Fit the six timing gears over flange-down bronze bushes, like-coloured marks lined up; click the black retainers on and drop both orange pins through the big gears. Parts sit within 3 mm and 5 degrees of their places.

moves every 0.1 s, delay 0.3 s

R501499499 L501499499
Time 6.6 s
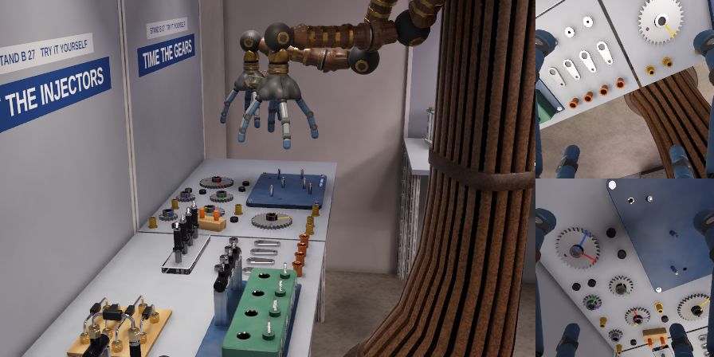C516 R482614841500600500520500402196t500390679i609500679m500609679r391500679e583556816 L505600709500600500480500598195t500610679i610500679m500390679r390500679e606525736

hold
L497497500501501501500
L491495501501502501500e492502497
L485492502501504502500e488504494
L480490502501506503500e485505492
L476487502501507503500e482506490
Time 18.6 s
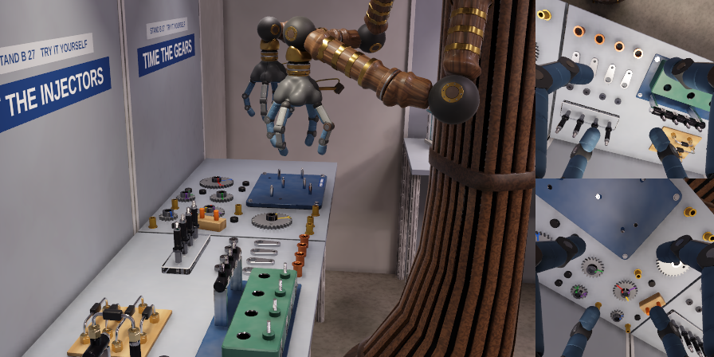C516 R499599794500600500475500403112t500429679i561500679m500561679r439500679e592540842 L518594652499600500584501445112t500571679i560500679m500440679r440500679e601557601

R514488465499509500500t500513500i494500500m500494500r506500500e470479513 L548498468t500487500i493500500m500507500r507500500
R515488463499510499500t500513500i494500500m500494500r506500500e464478511 L549498466t500487500i494500500m500506500r506500500
R515489463499510499500t500513500i496500500m500496500r504500500e465484505 L550498464t500487500i496500500m500504500r504500500
R513489466499509500500t500505498i491500497m500491497r509500497e471492498 L551499464t500496498i491500497m500509497r509500497
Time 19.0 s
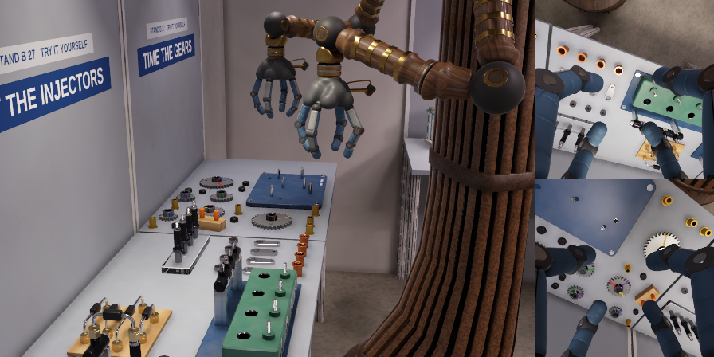C516 R504595779499600501461501408083t500443679i546500679m500546679r454500679e583532849 L537593639499600500584501445083t500557679i546500679m500454679r454500679e618547581

R509492475499507500500t500502499i498500499m500498499r502500499e480497496 L545499469t500498500i498500500m500502500r502500500
R506495486500505500500t500502499i497500499m500497499r503500499e486497497 L538498475t500498499i498500499m500502499r502500499
R504497493500503500500t500511497i488500496m500488496r511500496e491497499 L531498480t500489497i489500496m500511496r511500496e530465482
Rt500519494i477500490m500477490r523500490 L523499485t500498500i502500500m500498500r498500500e517465478
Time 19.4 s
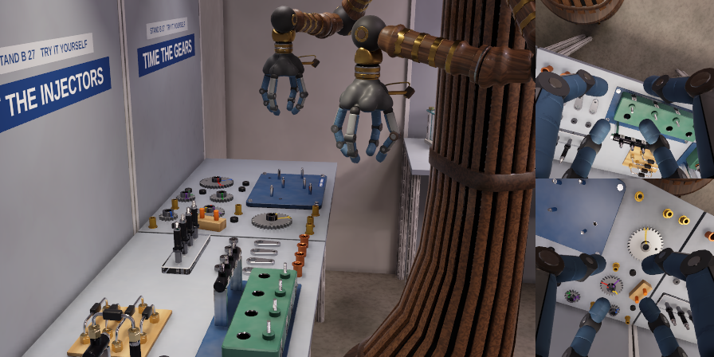C516 R510590764500600500448500414064t500456678i539500678m500539678r461500678e569525851 L558592624499600500584501445063t500544678i539500678m500461678r461500678e643535570

Rt500499501i504500501m500504501r496500501 L515499490t500499500i498500500m500502500r502500500e508473483
Rt500494503 L508499496t500503502i508500503m500492503r492500503e502487492
L503500499
hold
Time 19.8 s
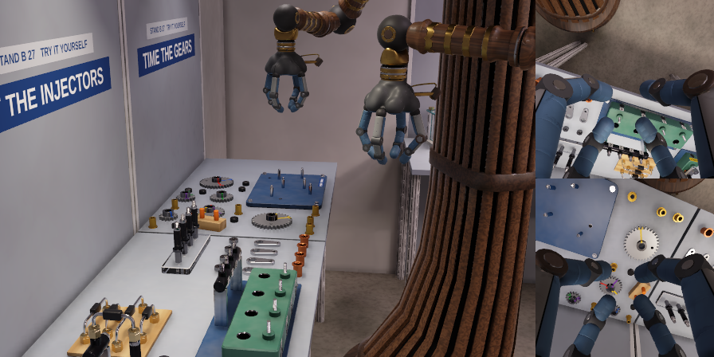C516 R511589761499600501445500416036t500469674i525500672m500525672r475500672e565524850 L569592616500600500584500445054t500539677i535500677m500465677r465500677e658520563

Rr498500501
L501499500
hold
R502499500 L500500501
hold
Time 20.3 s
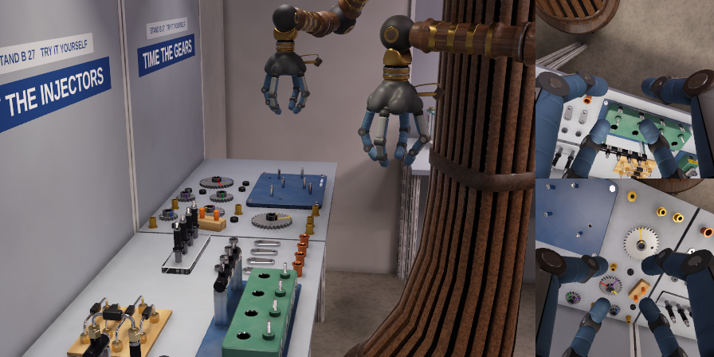C516 R511589761500600500445500416062t500460679i541500678m500541678r459500679e565524850 L571592615500600500584500445062t500541679i541500679m500459679r459500679e659516561

hold
hold
R502500501 B500497498
B501489493
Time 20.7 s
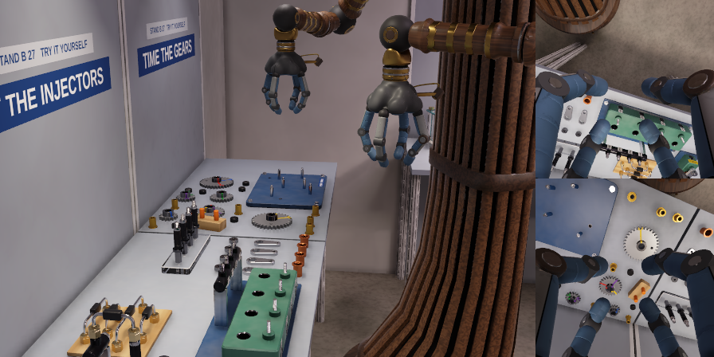C516 R511589761500600500445500416062t500460679i541500678m500541678r459500679e565524850 L570592615500600500584500445062t500541679i541500679m500459679r459500679e659517561

B501479487
B501470482
B502461477
B502453472
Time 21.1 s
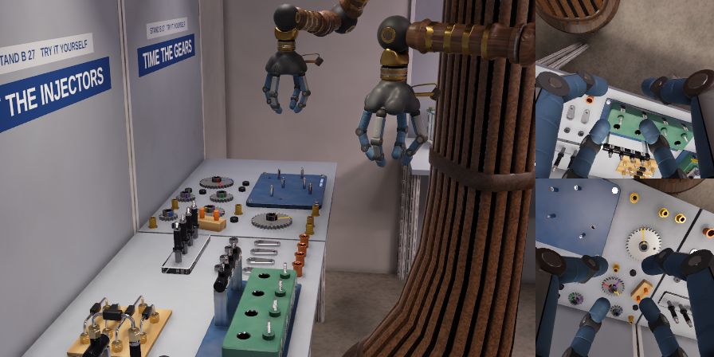C516 R512589765500600501444501417062t500460679i541500678m500541678r459500679e566524853 L568592618500600501583501444062t500541679i541500679m500459679r459500679e657517562

B502447468
B502444465
B502441463
B502440463
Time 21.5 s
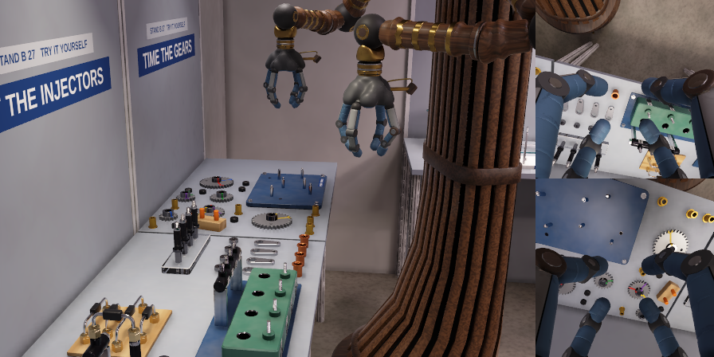C516 R512589793500600501438500422062t500460679i541500678m500541678r459500679e573524873 L557592642500600500578500438062t500541679i541500679m500459679r459500679e643517577

B502440463
B502442464
R501499500 B501445466
B502450469
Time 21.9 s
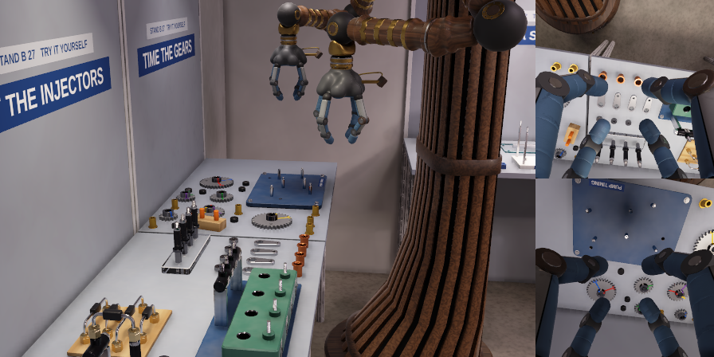C516 R516589831500600500430500429062t500460679i541500678m500541678r459500679e585524903 L544592676500600500571500429062t500541679i541500679m500459679r459500679e623517601

R502499498500500500500 B502456473
R501499497 B502464478
B501473483
B501483489
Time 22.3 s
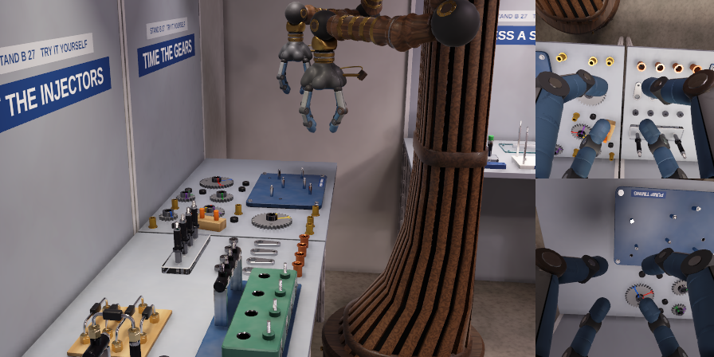C516 R524589866500600500423500437062t500460679i541500678m500541678r459500679e601524931 L536592708500600500563500423062t500541679i541500679m500459679r459500679e606517627

B500492495
hold
hold
hold
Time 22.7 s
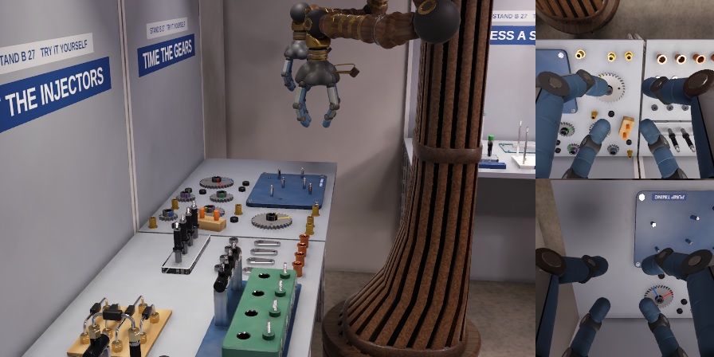C516 R529589880500600500420500440062t500460679i541500678m500541678r459500679e610524944 L534592723500600500560500420062t500541679i541500679m500459679r459500679e599516640

hold
hold
hold
R501503501e499504500 L501503501e499504500
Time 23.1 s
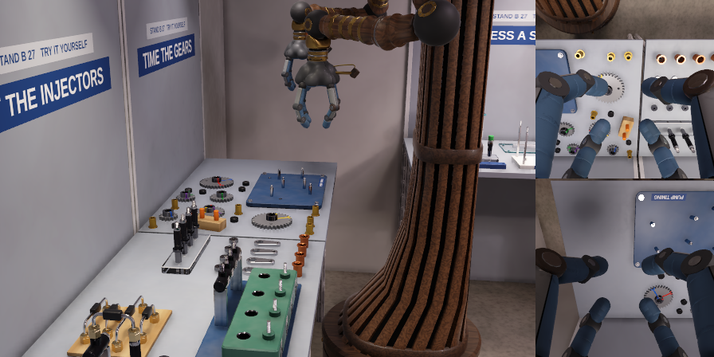C516 R529589879500600500420500440062t500460679i541500678m500541678r459500679e610524945 L534592721500600500560500420062t500541679i541500679m500459679r459500679e599517641

R501507499e499508500 L501508499e499509500
R501512498e499513500 L501512499e499513500
R501516499e500517500 L501516499e499517500
R501520500e500520500 L501520500e499520500
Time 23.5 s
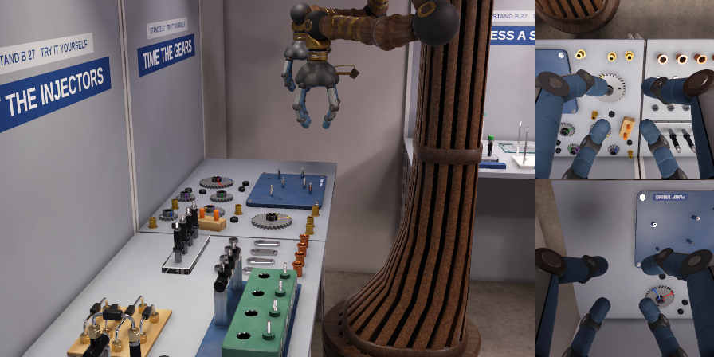C516 R529591880500600500420500440062t500460679i541500678m500541678r459500679e610525945 L534593723500600500560500420062t500541679i541500679m500459679r459500679e598517641

R501523500e500521500 L501523500e500521501
R502524500e500521499 L502524500e500521501
R502522501e500521500 L502522500e500521500
R501520500e500521500 L501520500e499521500
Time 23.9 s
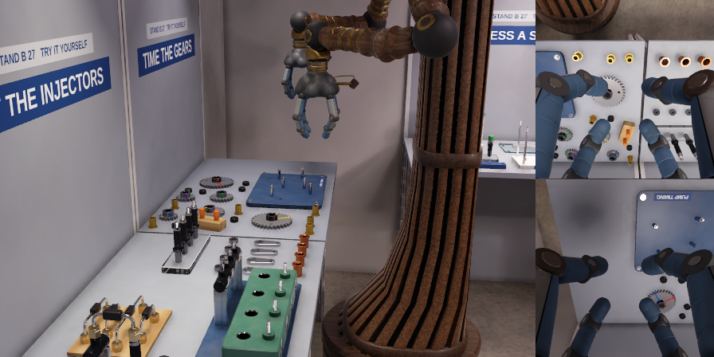C516 R529599880500600500420500440062t500460679i541500678m500541678r459500679e610532945 L534601722500600500560500420062t500541679i541500679m500459679r459500679e598524641

R501519500e499520500 L501519500e499521500
R501520500e499520500 L501520500e499521500
R501519500e499521500 L501519499e499521500
R501519500e499521500 L501519500e499521500
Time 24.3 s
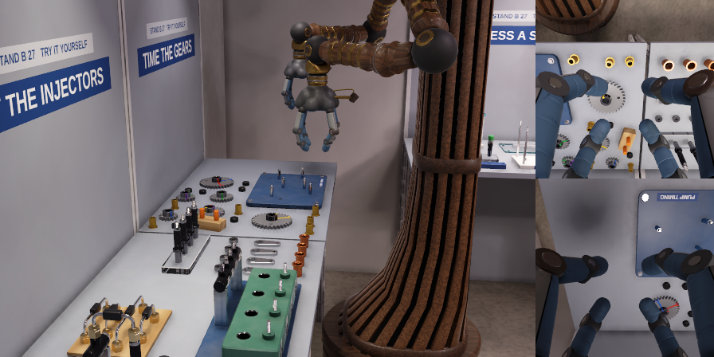C516 R529609880500600500420500440062t500460679i541500678m500541678r459500679e610541944 L534611722500600500560500420062t500541679i541500679m500459679r459500679e599534641

R501520500e499521500 L501521500e499521500
R501520500e499521500 L501520500e499521500
R501520500e499521500 L501520500e499521500
R501521500e499521499 L501521500e499521501
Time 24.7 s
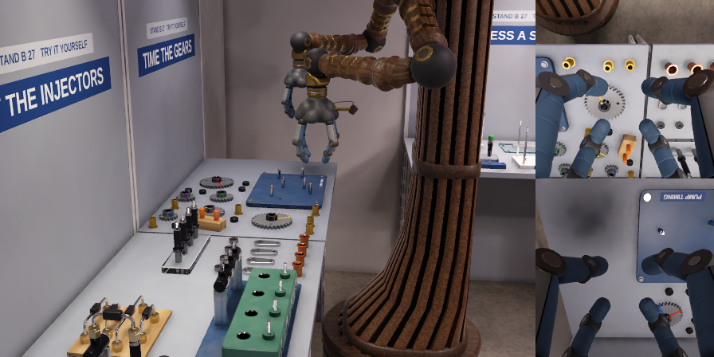C516 R529618880500600500420500440062t500460679i541500678m500541678r459500679e610550944 L534620722500600500560500420062t500541679i541500679m500459679r459500679e599543641

R501520500e499520500 L501520500e499521501
R501518500e499520500 L501518500e499520500
R501518500e499520500 L501519500e499520500
R501520500e499521500 L501520500e499521500
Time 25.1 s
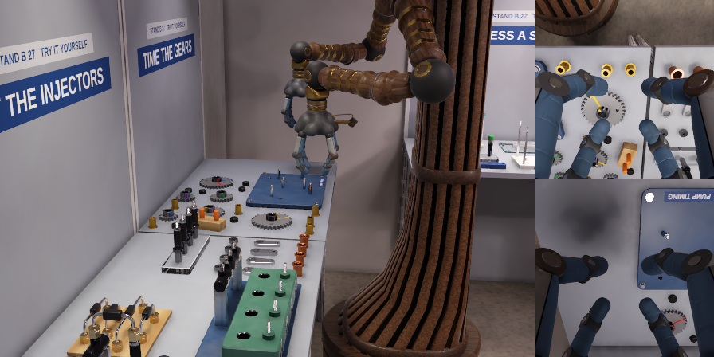C516 R529627880500600500420500440062t500460679i541500678m500541678r459500679e610559944 L534630722500600500560500420062t500541679i541500679m500459679r459500679e599552641

R501520500e499521500 L501520500e499522500
R501520500e499521500 L501520500e500522500
R501521500e500521500 L501520500e500521500
R501520500e500521499 L501520500e499521500
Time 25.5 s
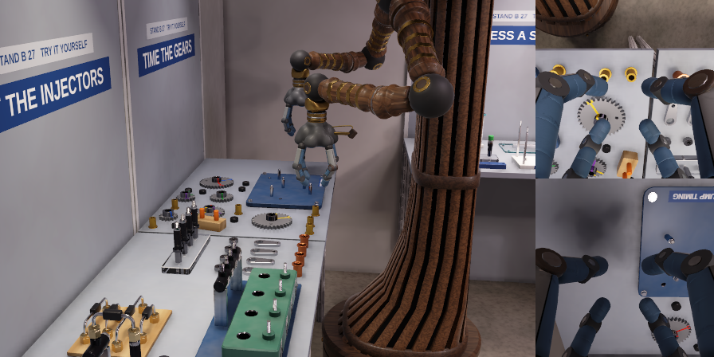C516 R529636880500600500420500440062t500460679i541500678m500541678r459500679e610568944 L534639722500600500560500420062t500541679i541500679m500459679r459500679e599561641

R501519500e499521500 L501520500e499520500
R501519500e499520500 L501520500e499521500
R501519500e499520500 L501519500e499521500
R501517500e499520500 L501516500e499520500
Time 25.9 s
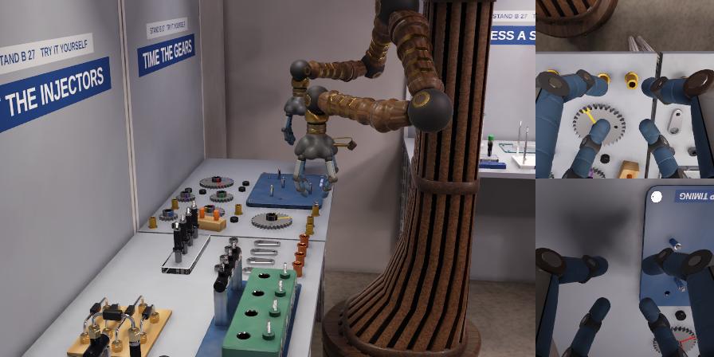C516 R529645880500600500420500440062t500460679i541500678m500541678r459500679e610578944 L534648722500600500560500420062t500541679i541500679m500459679r459500679e599570641

R501512500e498518501 L501512500e499518500
R501507500e498511501 L501507500e499512500
R501503500 L501503500
hold
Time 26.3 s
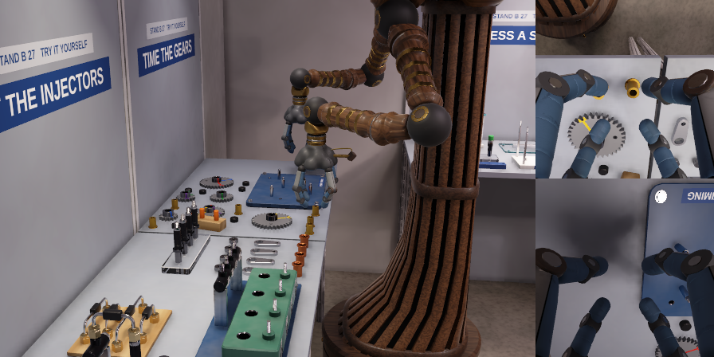C516 R529653880500600500420500440062t500460679i541500678m500541678r459500679e610587944 L534656722500600500560500420062t500541679i541500679m500459679r459500679e599579641

hold
hold
L497501497e494495497
L492501494e488490493
L491501493e487488492
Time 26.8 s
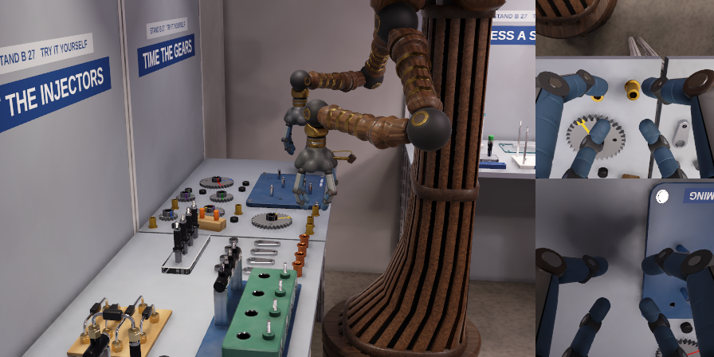C516 R529654880500600500420500440062t500460679i541500678m500541678r459500679e610589945 L534657722500600500560500420062t500541679i541500679m500459679r459500679e599582641

L491500493e488489493
L495500496e493493496
Le498498499
hold
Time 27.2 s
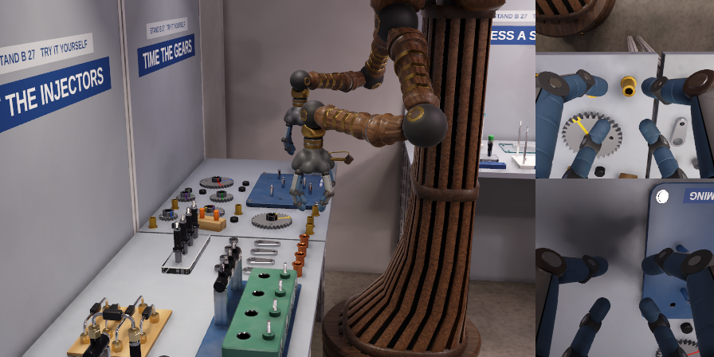C516 R529654880500600500420500440062t500460679i541500678m500541678r459500679e610589945 L531657720500600500560500420062t500541679i541500679m500459679r459500679e595578638

hold
L501510500t500498500i497500500m500503500r503500500e491494497
L501521500t500492500i491500500m500509500r509500500e482488494
L501530500t500488500i488500500m500512500r512500500e476486494
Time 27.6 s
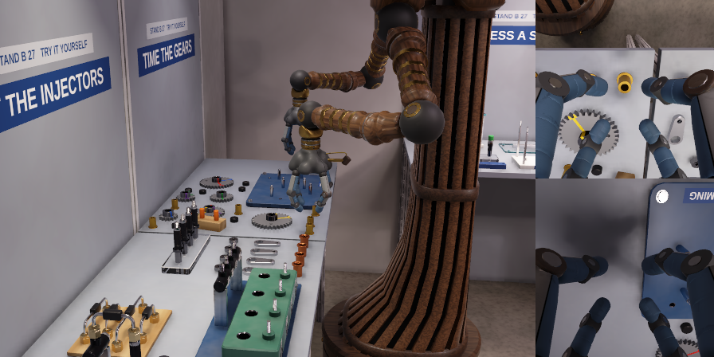C516 R529654880500600500420500440062t500460679i541500678m500541678r459500679e610589945 L530658719500600500560500420062t500541679i541500679m500459679r459500679e593577637

L501533500t500488500i488500500m500512500r512500500e472485495
L501528500t500488500i487500500m500513500r513500500e474487497
L501519500t500488500i487500500m500513500r513500500e485495499
L501509500t500497498i494500497m500506497r506500497e496500500
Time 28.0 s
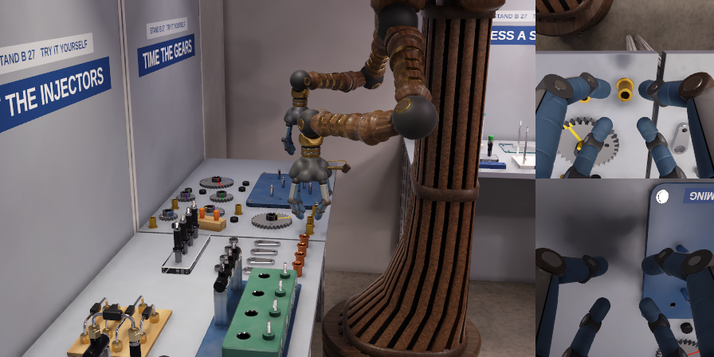C516 R529654880500600500420500440062t500460679i541500678m500541678r459500679e610589945 L530666719500600500560500420049t500534679i534500679m500466679r466500679e586572635

L501501500500499501500t500488494i482500490m500518490r518500490e501501500
Lt500497500i497500500m500503500r503500500
L501500500500500500500t500491497i487500495m500512495r513500495
Lt500483490i474500484m500525485r526500484
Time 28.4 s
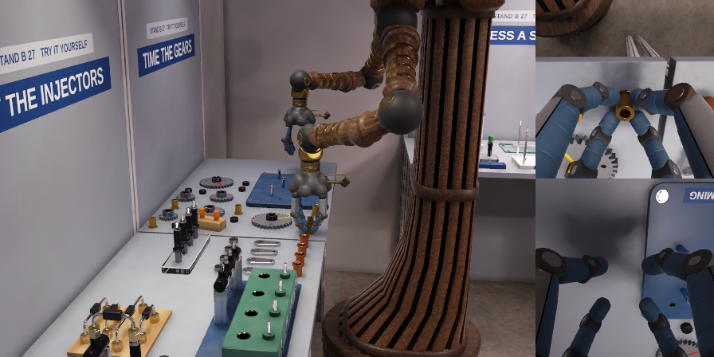C516 R529654880500600500420500440062t500460679i541500678m500541678r459500679e610589945 L530675719500600500560500420021t500520679i521500679m500479679r479500679e579570635

L501500500t500477485i465500475m500534475r535500475
Lt500480487i469500478m500530479r531500478
Lt500481488i471500480m500529480r529501480
L501495500t500482488m500528481
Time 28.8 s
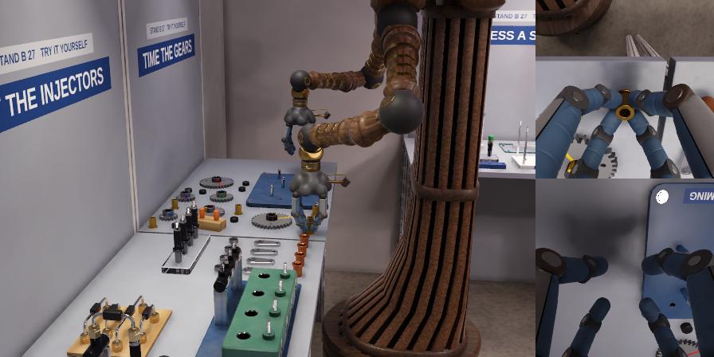C516 R529654880500600500420500440062t500460679i541500678m500541678r459500679e610589945 L530675719500600500560500420016t500518678i518500678m500483678r482500678e579570635

R501500500 L501488500
L501475501
L500459504
L501458519t500481488i470500479m500530480r530500479
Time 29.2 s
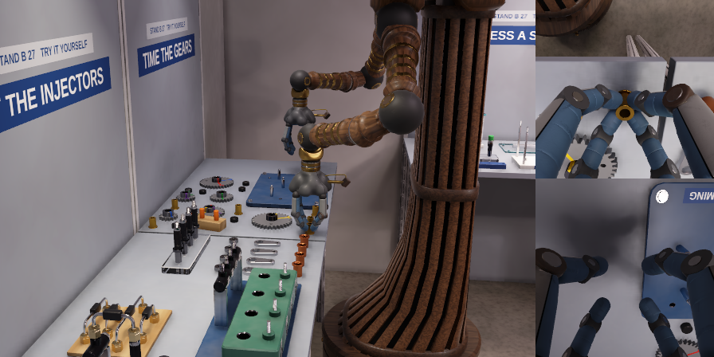C516 R529654880500600500420500440062t500460679i541500678m500541678r459500679e610589945 L530674719500600500560500420015t500518677i517500677m500483677r483500677e580569635

L502471542
L502485559i469499478m500530479r531500478
L501494565
L501499566e453550548
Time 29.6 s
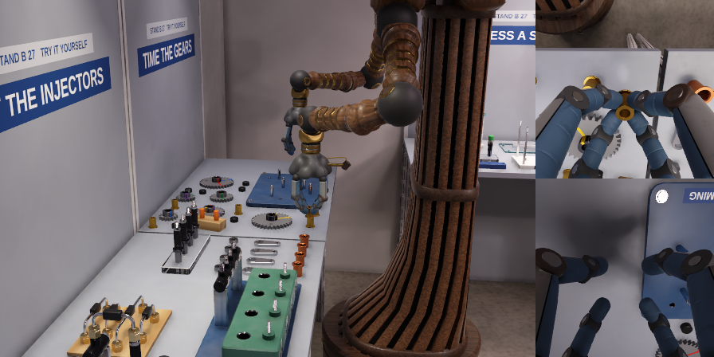C516 R529654880500600500420500440062t500460679i541500678m500541678r459500679e610589945 L530660723500600500560500420015t500518677i517500677m500483677r483500677e577565633

L503500566e458550555
L503500566e462546560
L503500566e466542563
L502500564e472538565
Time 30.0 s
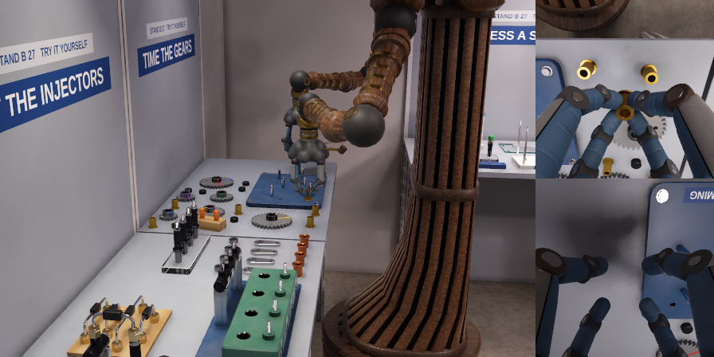C516 R529655880500600500420500440062t500460679i541500678m500541678r459500679e610589945 L530656750500600500560500420015t500518677i517500677m500483677r483500677e556583649

L502499563e478533565
L502499560e484528564
L502500557e488522560
L501500554
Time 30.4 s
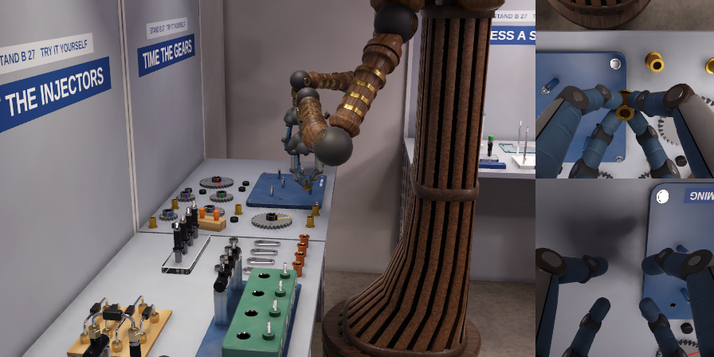C516 R529655880500600500420500440062t500460679i541500678m500541678r459500679e610589945 L530656779500600499560499420015t500518677i517500677m500483677r483500677e541602677

L501499551
L501499548e498512550
L500499537e495505536
L500500523e485494520
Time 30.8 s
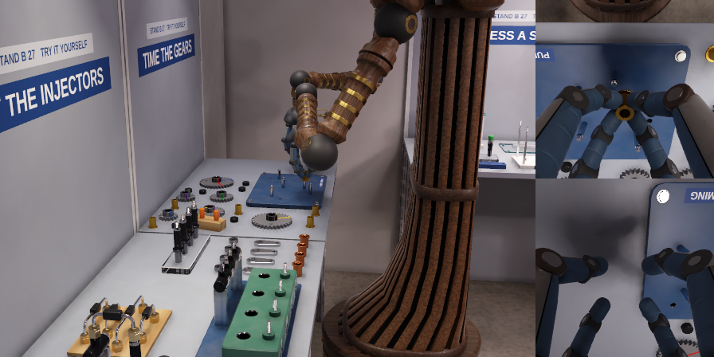C516 R529655880500600500420500440062t500460679i541500678m500541678r459500679e610589945 L531656805501600499560499420015t500518677i517500677m500483677r483500677e535613705

L499499511e485491507
hold
hold
hold
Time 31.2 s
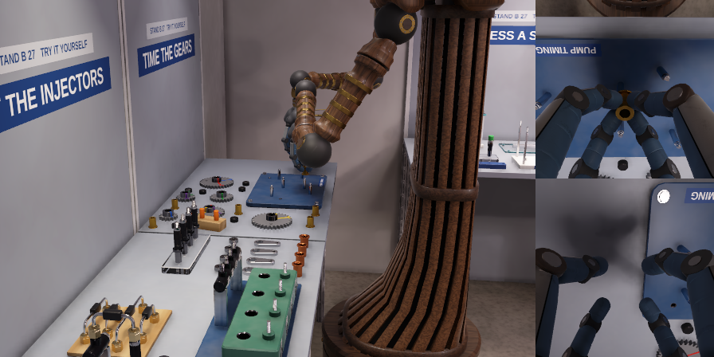C516 R529655880500600500420500440062t500460679i541500678m500541678r459500679e610589945 L532656821501600499560499420015t500518677i517500677m500483677r483500677e532615722

hold
hold
hold
L499500498
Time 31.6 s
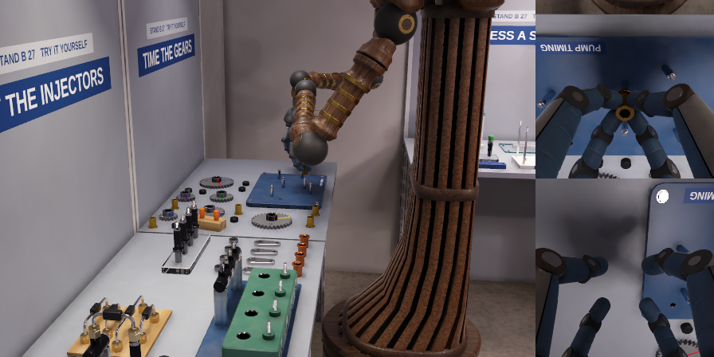C516 R529654880500600500420500440062t500460679i541500678m500541678r459500679e610589945 L531656822500600500560500420015t500518677i517500677m500483677r483500677e530614722

hold
hold
hold
L501503499e496497499
L502508499e492494497
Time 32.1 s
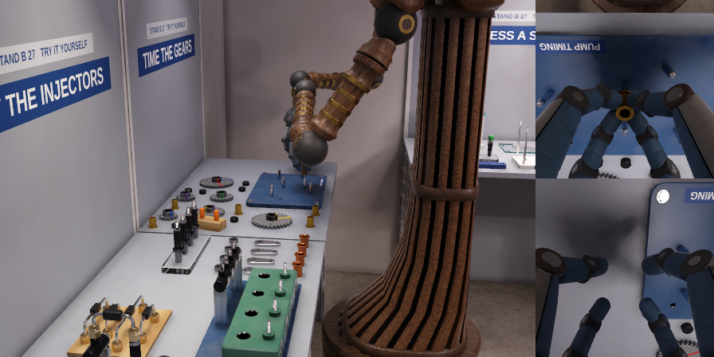C516 R529655880500600500420500440062t500460679i541500678m500541678r459500679e610589945 L531656822500600500560500420015t500518677i517500677m500483677r483500677e530614722

L502513499e487490495
L501516499e484487495
L500519499e485487495
L500520498i469498478m499530479r531501478e492493496
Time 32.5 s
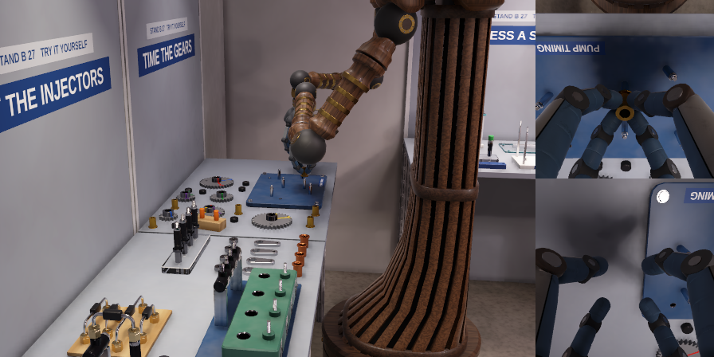C516 R529655880500600500420500440062t500460679i541500678m500541678r459500679e610589945 L531659822500600500560500420015t500518677i517500677m500483677r483500677e528613721

L501517498
L501514499
L501509499
hold
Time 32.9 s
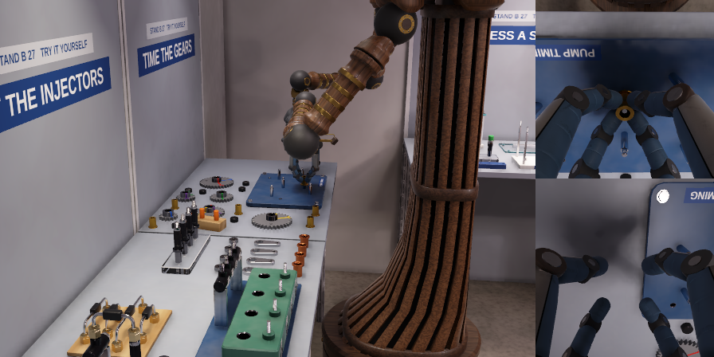C516 R529655880500600500420500440062t500460679i541500678m500541678r459500679e610589945 L531668822500600500560500420015t500518677i517500677m500483677r483500677e523608719

L501501499
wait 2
L500502499t500490494i483499490m500516490r517500490
Lt500500499i499500500m500501500r501500500
Lt500501500i501500500m500499500r499500500
L501500499t500501500i501500500m500499500r499500500
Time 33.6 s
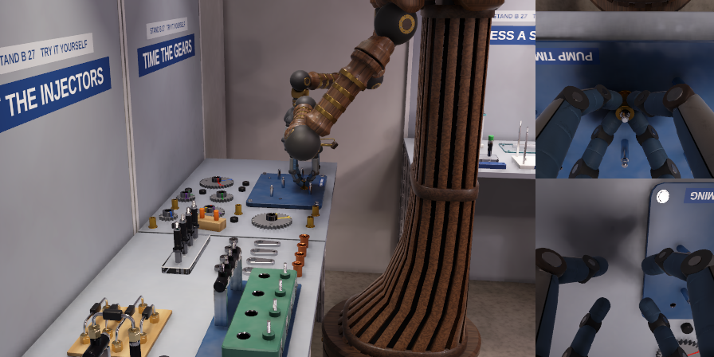C516 R529655880500600500420500440062t500460679i541500678m500541678r459500679e610589945 L531671822500600500560500420015t500518677i517500677m500483677r483500677e524609719

L501493499t500502500i501500499m500498499r498500499
R500499498 L501483498t500503499i502500499m500498499r498500499
R498499492 L500469492t500510500i510500500m500490500r490500500e483485498
R494499484 L501461485t500515501i517500501m500484501r484500501e465466491
R488500473 L500471468t500517502i519500502m500481502r481500502e469463474
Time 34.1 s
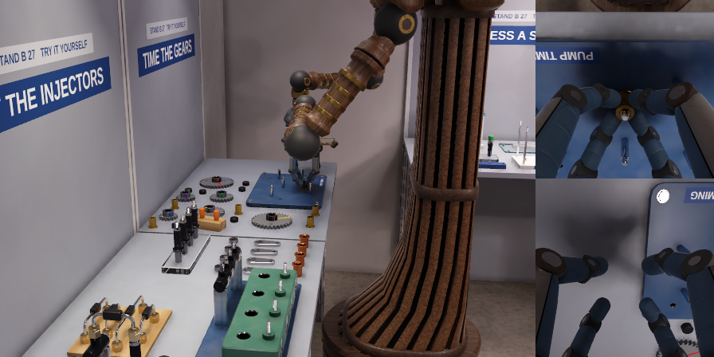C516 R529655880500600500420500440062t500460679i541500678m500541678r459500679e610589945 L531669822500600500560500420021t500521677i520500678m500480677r480500678e524609719

R482501463 L500486452e489475455
R478500453 L500496442t500506501e505483442
R475500446 L501499437r497500500e513482437
R474501444 L501501436t500501500e517478436
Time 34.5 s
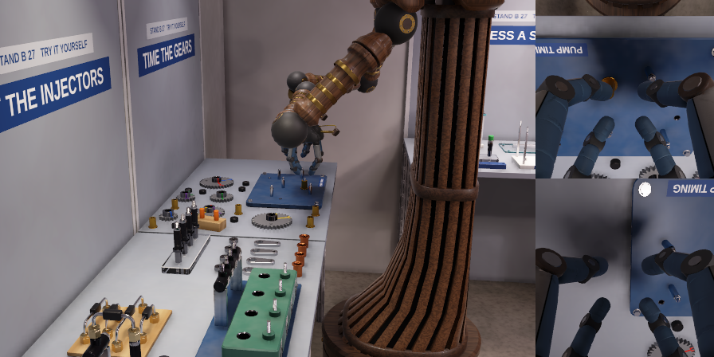C516 R525655872500600500420500440062t500460679i541500678m500541678r459500679e603592942 L531656812499600500560501420053t500537678i536500678m500465678r464500679e514598713

R474501445 L501502438
R475501447 L501502440
R475501448 L501501441
R475501449 L501501442
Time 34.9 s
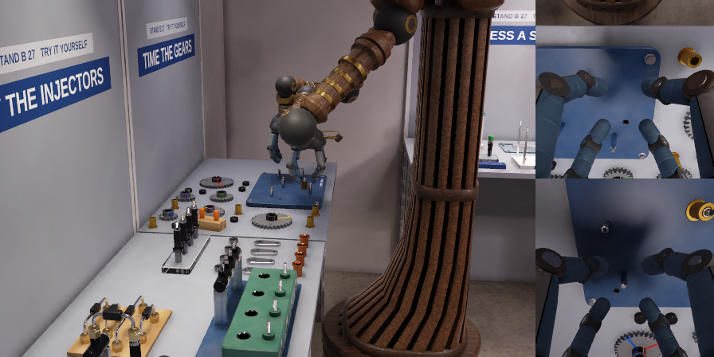C516 R513655848501600500420501440062t500460679i541500678m500541678r459500679e582602928 L531656786499600501560501420061t500540679i540500679m500460679r459500679e519589686

R475501449e459501462 L501501443
R475500450e460497463 L501501444
R474501450e457488466 L501501448
R474501450e451476471 L501501454
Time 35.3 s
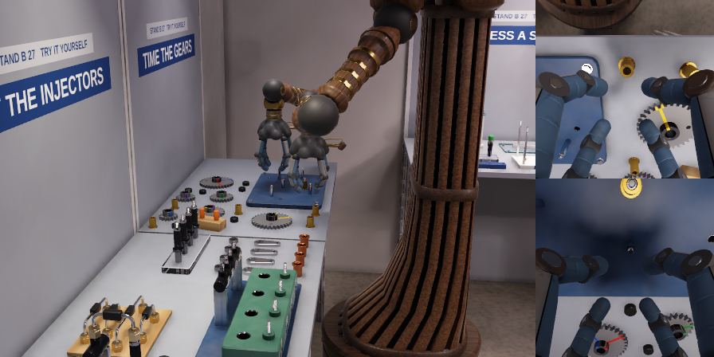C516 R502656825501600501420501440062t500460679i541500678m500541678r459500679e562606910 L531657760499600501560501420061t500541679i540500679m500460679r459500679e531576659

R473500449e447467470 L501500467e530481477
R472500447e454473461 L501499480e522492487
R471499445e465481453 L501499491
R471500446e472484449
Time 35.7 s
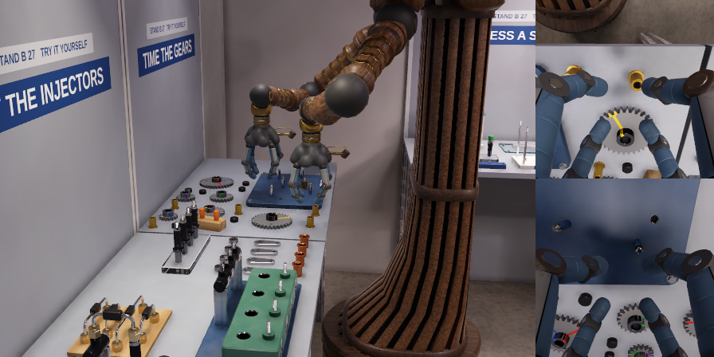C516 R491657802501600502420502440062t500460679i541500678m500541678r459500679e542601894 L531658738500600500560501420061t500541679i540500679m500460679r459500679e547560641

R473500450e477484451 L501500501
R476499455e482485456
R483498468e488488468
R489498482
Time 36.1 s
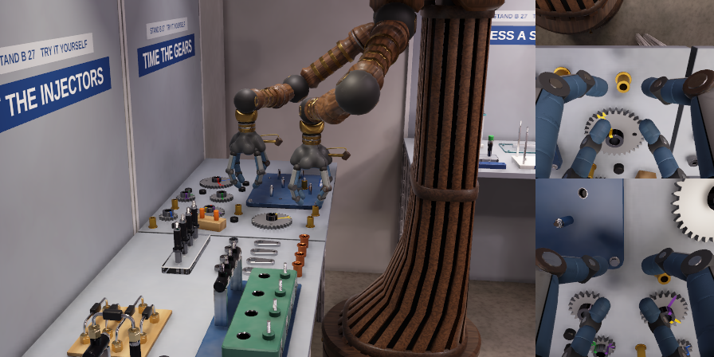C516 R478658778501600502420502440062t500460679i541500678m500541678r459500679e525591874 L531658734500600500560500420061t500541679i540500679m500460679r459500679e553557637

R495498493
R499499499
hold
R500499502
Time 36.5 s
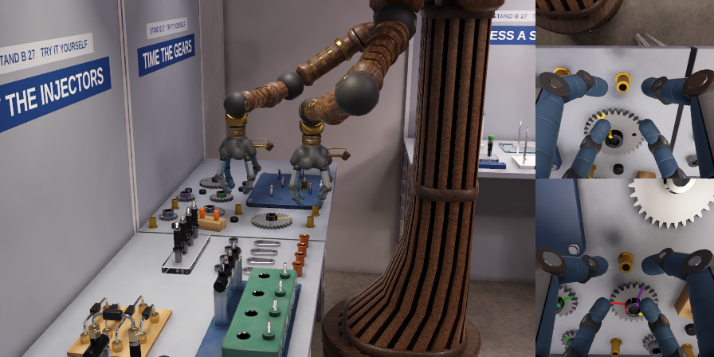C516 R472658765501600501420501440062t500460679i541500678m500541678r459500679e519586858 L531658734500600500560500420061t500541679i540500679m500460679r459500679e553558637

hold
hold
L502499501
R500498502 L502499502
hold
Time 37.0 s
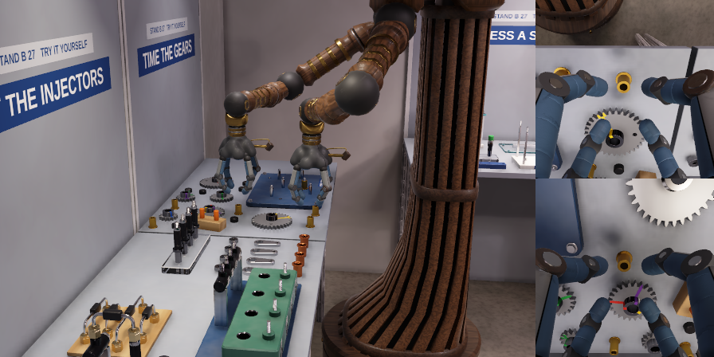C516 R471658765500600500420500440062t500460679i541500678m500541678r459500679e519586858 L531658734500600500560500420061t500541679i540500679m500460679r459500679e553558637

hold
hold
R501510501t500505500i496500500m500496500r505500500
R501521501t500510500i490500500m500490500r511500500
R502530501499500500500t500511500i489500500m500489500r512500500
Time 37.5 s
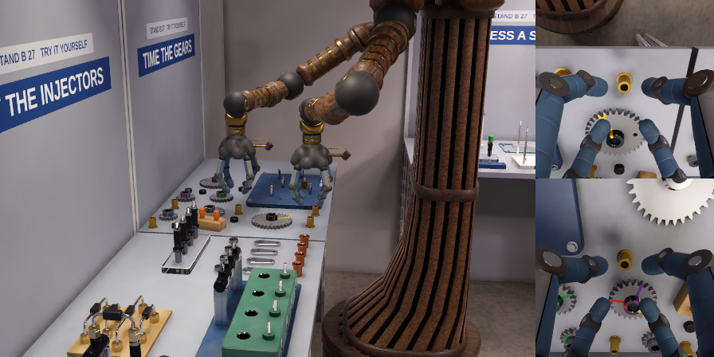C516 R471657765500600500420500440062t500460679i541500678m500541678r459500679e519586858 L531658734500600500560500420061t500541679i540500679m500460679r459500679e553558637

R502533501t500511500i489500500m500489500r512500500
R501528501t500511500i488500500m500488500r513500500e505506494
R501518501t500511500i488500500m500488500r512500500
R501508501t500505500i489500500m500489500r506500499
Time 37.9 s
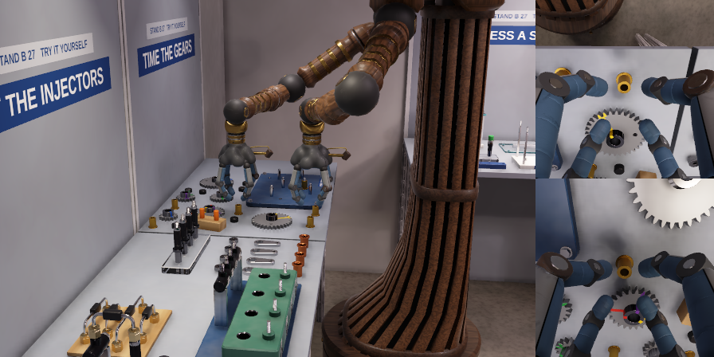C516 R471666765500600500420500440046t500468679i534500679m500534679r467500679e521589857 L531658734500600500560500420061t500541679i540500679m500460679r459500679e553558637

Rt500505500i495500500m500495500r505500499
Rt500504498i494500497m500494497r507500497
Rt500511494i486500491m500486491r516500491
Rt500513492i481500488m500481488r520500488
